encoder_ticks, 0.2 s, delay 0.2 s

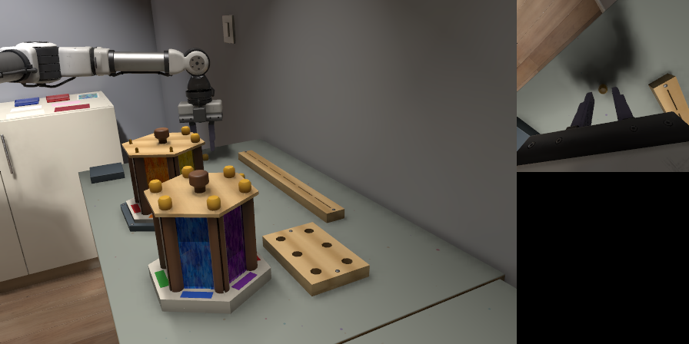R joints -76 88 94 82 91 86 99, 722 335 40, -1 0 -100, 97 -25 -1, 33. Torso joints 627. Base. Camera 551 -798 388, 25 90 -35, 96 -29 -5
1186,3049,3120,2978,3085,3026,3169,33,627,0,0,2048

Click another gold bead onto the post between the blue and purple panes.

1185,3028,3138,2976,3104,3001,3171,33,627,0,0,2048
